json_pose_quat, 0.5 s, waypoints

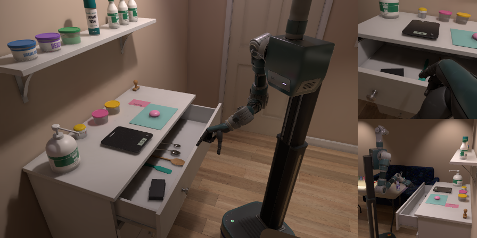R 393 -45 983, 48 28 -83, 65 -76 12, 64, tips 15 -7 124, 15 100 125, 6 43 74, -10 40 66, -21 39 60. Camera 909 805 1727, -34 -79 -51, -92 40 0
{"arm": {"position": [0.393, -0.045, 0.983], "rotation": [0.047, -0.891, -0.347, -0.288], "gripper": 0.064, "thumb": [0.015, -0.007, 0.124], "index": [0.015, 0.100, 0.125], "middle": [0.006, 0.043, 0.074], "ring": [-0.010, 0.040, 0.066], "little": [-0.021, 0.039, 0.060]}}

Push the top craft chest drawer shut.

{"arm": {"position": [0.328, -0.082, 0.897], "rotation": [-0.008, -0.918, -0.253, -0.306], "gripper": 0.063, "index": [0.015, 0.100, 0.126]}}
